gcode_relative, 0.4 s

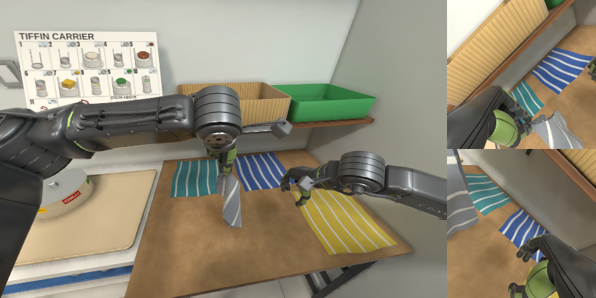R 384 -280 930, 1 1 -100, 99 12 1, 47, tips 15 16 124, 24 78 126, 7 77 125, -10 40 66, -21 39 59. L 411 -68 1050, 1 1 -100, -99 17 -1, 0, tips 17 -34 124, 24 -46 124, 4 -42 123, -10 -43 56, -22 -41 51. Base. Head -9 34. Camera 109 -16 1325, 81 -12 -57, -15 -99 0

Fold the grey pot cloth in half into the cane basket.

T1 G91 G1 X0.5 Y9.6 Z-2.3 A4.5 B0.8 C0.5 S50.7
T1 M100 (thumb) 0.1 -1.7 0.0
T1 M100 (index) -0.2 2.0 -1.2
T1 M100 (middle) 0.0 1.6 0.0
T2 G91 G1 X-0.8 Y3.7 Z0.8 A-0.4 B0.0 C-6.1 S0.0
